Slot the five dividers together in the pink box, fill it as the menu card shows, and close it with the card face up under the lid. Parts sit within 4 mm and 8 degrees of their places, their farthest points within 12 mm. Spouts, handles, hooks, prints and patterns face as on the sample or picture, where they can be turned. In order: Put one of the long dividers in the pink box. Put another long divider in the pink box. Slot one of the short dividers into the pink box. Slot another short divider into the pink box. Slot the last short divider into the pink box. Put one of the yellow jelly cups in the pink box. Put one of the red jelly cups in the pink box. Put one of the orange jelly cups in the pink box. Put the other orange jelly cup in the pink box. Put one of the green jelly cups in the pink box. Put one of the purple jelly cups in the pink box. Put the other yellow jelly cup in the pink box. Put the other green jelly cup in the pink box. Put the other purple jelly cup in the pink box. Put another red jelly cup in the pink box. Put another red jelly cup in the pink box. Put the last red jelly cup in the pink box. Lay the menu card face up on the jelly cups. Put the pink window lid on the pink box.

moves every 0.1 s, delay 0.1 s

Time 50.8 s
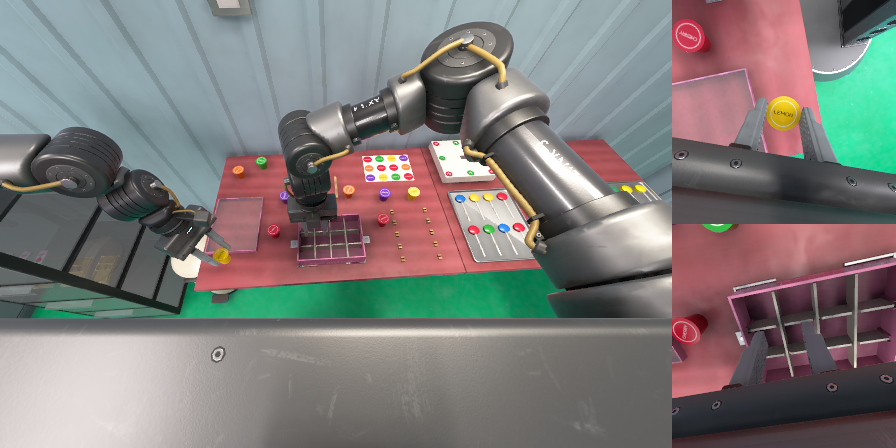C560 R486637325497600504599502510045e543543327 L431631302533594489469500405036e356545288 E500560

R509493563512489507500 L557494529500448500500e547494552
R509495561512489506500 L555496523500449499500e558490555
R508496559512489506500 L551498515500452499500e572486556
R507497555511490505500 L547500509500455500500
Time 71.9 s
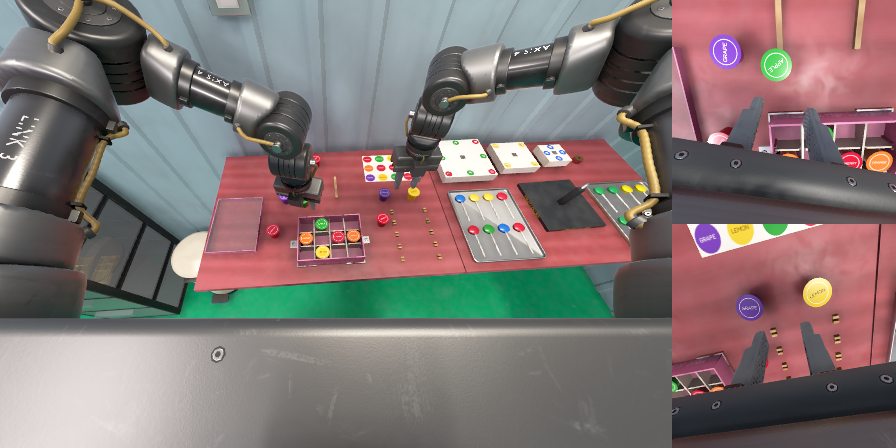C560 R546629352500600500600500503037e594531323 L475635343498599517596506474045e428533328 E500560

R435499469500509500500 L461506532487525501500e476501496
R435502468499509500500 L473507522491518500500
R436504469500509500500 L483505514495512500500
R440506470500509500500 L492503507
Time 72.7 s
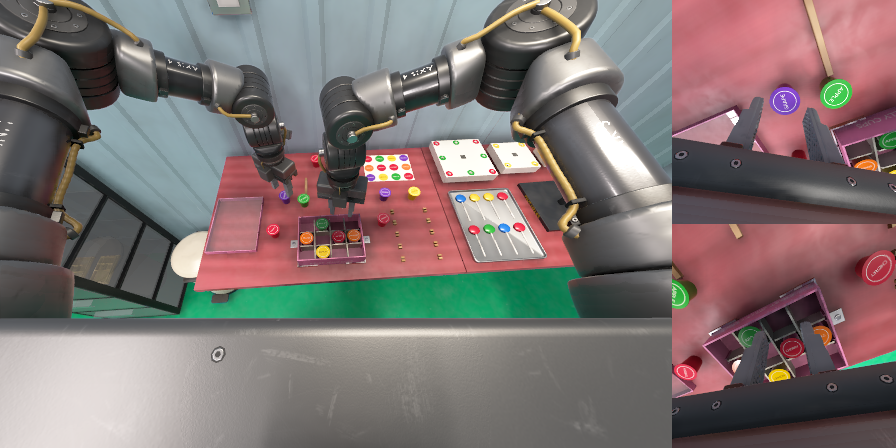C560 R503631331500600501598500481037e559536328 L460637355500600500582500443045e417534327 E500560

R496501498
hold
hold
L500508500499501500500
L500515500
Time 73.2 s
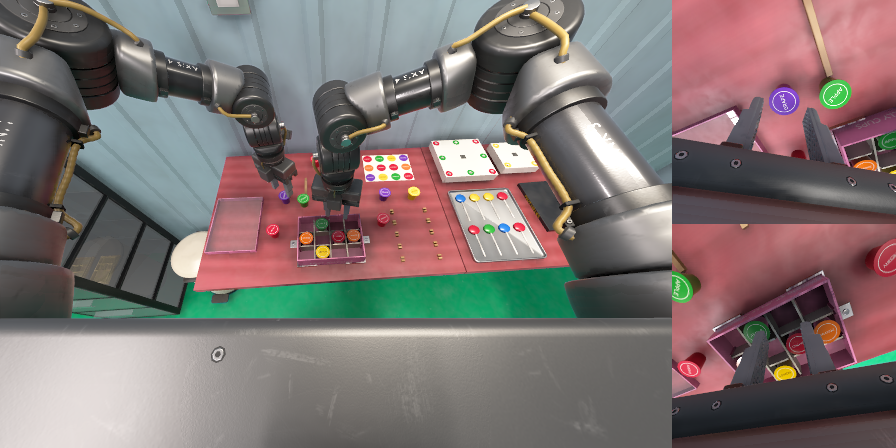C560 R500631330500600501598500481037e556537328 L460637355500600500583500444045e416534327 E500560

L500518499
L500513500500500500497
L500507500
R500499499500501500500 L501502500501500500496
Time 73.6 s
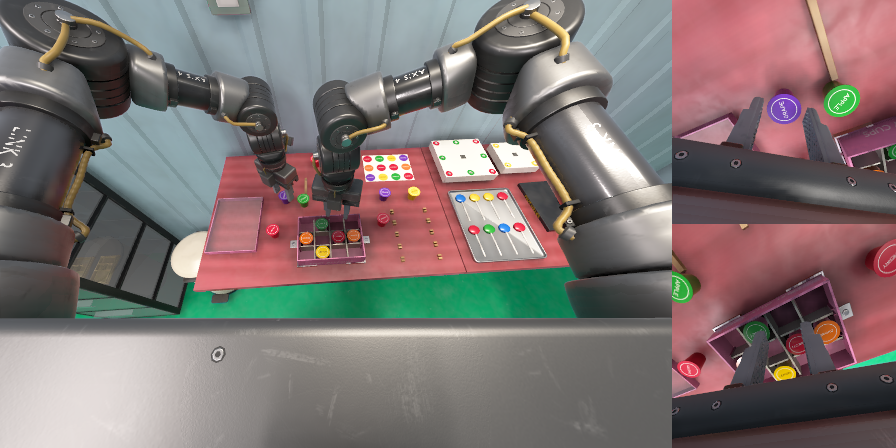C560 R500631330500600500598501481037e556537328 L460643355500600499582500443045e417538327 E500560

hold
L501500499500500500497
L500500500
L500500500500500500497
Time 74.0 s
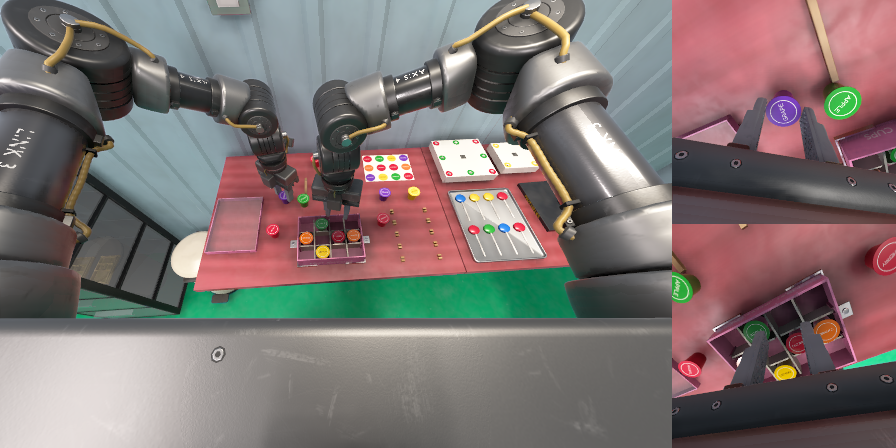C560 R500631330500600500598501481037e556537328 L460644355500600500582500443038e417539328 E500560

hold
R501500500 L500499500
R506499503500499500500 L500494500
R514499506500498500500e511494500 L500487500
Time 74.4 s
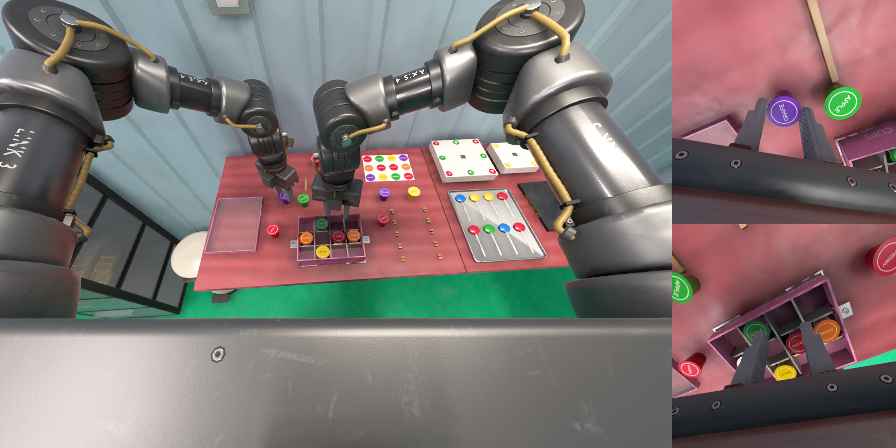C560 R500631330500600500598501481037e556537328 L460644355500600500582500443036e417539328 E500560

R527498513500496500500 L501477497500502500500
R539497518500494500508 L503471491500506500500
R551497524500493500500 L509471479500517500500
R559499528500492500500 L515474466500528500500
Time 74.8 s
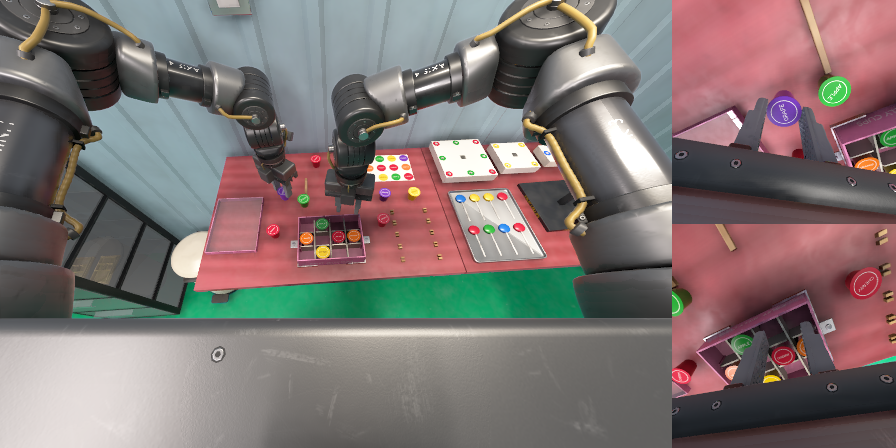C560 R510631334500600500599500486037e565534328 L460636354500600500580500440036e416533326 E500560

R563502530500491500500 L521481451500541501500
R564505530500491500500 L525489440500549501500e516478497
R564508530500491499500e542499491 L528497433499555500500e525483499
R562510529500491500500e536501491 L527502434499555500500e532491501
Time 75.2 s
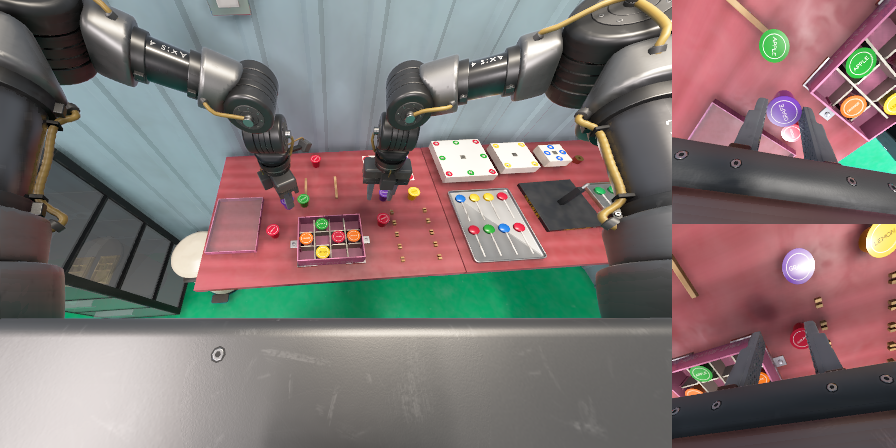C560 R534631345500600500600500497045e585534326 L467628337500600501541501409036e419524325 E500560

R556511527500492500500 L525506439499551500500
R547511523500493500500 L521508447499544500500
R533509516500495499500 L516507462499532500500
R522506511500497499500 L510506475499521500500
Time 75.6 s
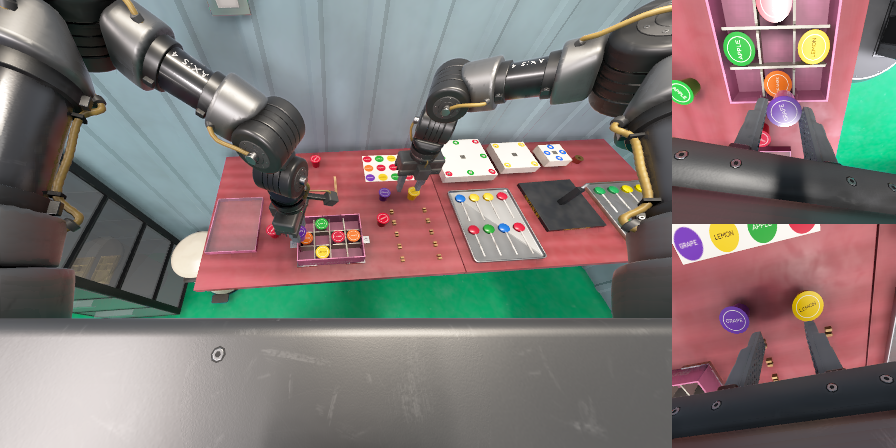C560 R556636356499600499600501508045e597535322 L477630313500600501474500403036e431522326 E500560

R510503505 L504503488500509500500
L501501496500503500500
R499500500501500500500
hold
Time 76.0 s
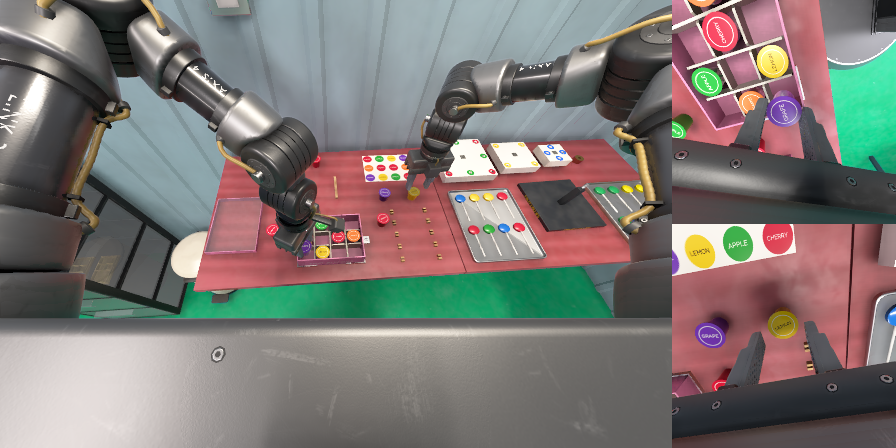C560 R562637359500600499599500511045e599536322 L480632306500600501456500410036e437523326 E500560

hold
R500505500500501500500 L500504500
R500510500 L500509500
R499514500500501500500 L500515500
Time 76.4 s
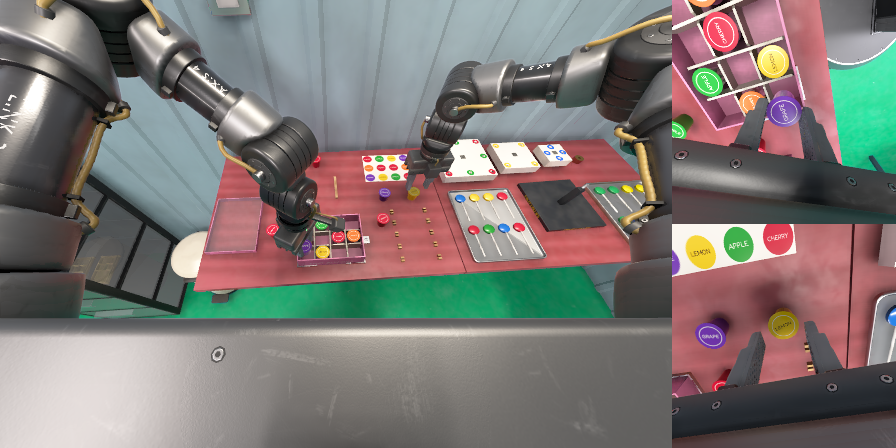C560 R562638359500600500599500510045e599537322 L480632306500600500456500410036e437524326 E500560

R499513500 L500518500
R500510500 L500517500
R500507499500500500497 L500512500500500500505
R500503499500500500496 L500506500
